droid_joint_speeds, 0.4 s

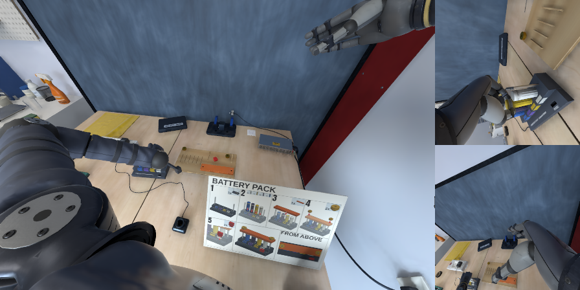R joints 83 12 -29 88 70 -85 68, 561 38 610, -16 80 -57, 98 20 0, 96, tips 15 -12 123, 21 106 124, 4 106 125, -13 107 122, -28 104 102. L joints 76 80 -120 113 13 -81 73, 377 562 97, -26 66 -71, -92 -38 -2, 9, tips 15 -29 124, 16 -63 125, 7 -44 66, -10 -42 59, -21 -40 53. Torso joints 713. Base. Head 29 46. Camera 121 39 686, 61 33 -72, 48 -88 0

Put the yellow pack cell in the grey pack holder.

[0.00, 0.00, 0.00, 0.00, 0.00, 0.00, 0.00, 0.00, 0.000, 0.000, 0.000, 0.000, 0.000, 0.000, 0.000, 0.000, 0.000, 0.000, 0.000, 0.000, 0.000, 0.000, 0.000, -0.06, -0.05, -0.02, -0.06, -0.04, 0.01, 0.08, 1.00, 0.000, 0.000, 0.000, 0.000, 0.000, 0.000, 0.000, 0.000, 0.000, 0.000, 0.000, 0.000, 0.000, 0.000, 0.000, 0.000, 0.000, 0.000, 0.000, 0.00, 0.00]
